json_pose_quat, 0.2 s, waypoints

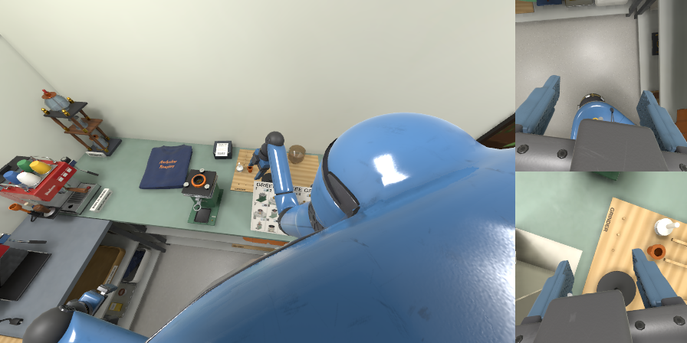R 489 -339 1036, 22 31 -92, 95 -28 13, 72. L 376 386 1032, 29 18 -94, 50 -87 -1, 94. Base. Head -38 55. Camera 87 -45 1741, 45 -35 -82, -62 -79 0
{"right": {"position": [0.489, -0.339, 1.036], "rotation": [0.059, -0.779, -0.596, -0.186], "gripper": 0.072}, "left": {"position": [0.376, 0.386, 1.032], "rotation": [0.048, -0.951, -0.255, -0.167], "gripper": 0.094}, "base": [0.000, 0.000, 0.000], "head": [-0.663, 0.960]}

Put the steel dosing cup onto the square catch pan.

{"right": {"position": [0.461, -0.382, 1.024], "rotation": [0.058, -0.781, -0.593, -0.187]}, "left": {"position": [0.376, 0.387, 1.032]}}
